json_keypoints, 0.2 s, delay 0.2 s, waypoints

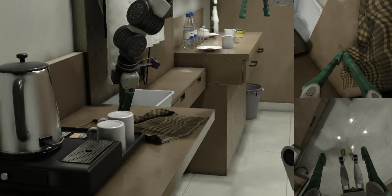R 512 23 1010, 0 0 -100, 0 -100 0, 124. L 156 841 782, 40 -8 -91, -90 16 -41, 0. Camera -1189 1466 1182, 86 -45 -24, -47 -88 -3
{"right": {"points": [511.8, 22.9, 1130.4, 511.9, 94.9, 1010.4, 512.0, -49.1, 1010.3]}, "left": {"points": [108.3, 850.0, 891.2, 147.2, 842.5, 777.5, 165.2, 839.3, 785.6]}}

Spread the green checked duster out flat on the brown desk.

{"right": {"points": [512.1, 23.2, 1130.2, 512.1, 95.3, 1010.2, 512.2, -48.7, 1010.2]}, "left": {"points": [113.6, 849.2, 875.8, 151.3, 842.5, 761.6, 169.4, 839.2, 769.5]}}
